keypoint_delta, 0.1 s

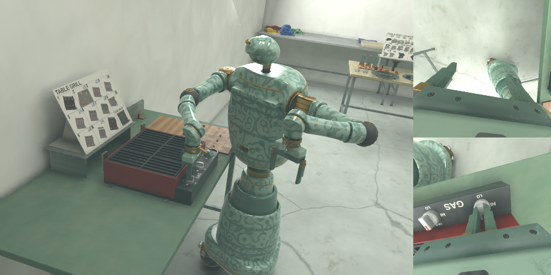R 9 827 1390, 0 100 0, -31 0 -95, 11. L 361 691 1238, 0 100 -1, -68 0 74, 110. Base. Camera 925, 4 42 91, 100 -10 0

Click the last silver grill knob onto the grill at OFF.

R501496500503499517493499485 L500500501
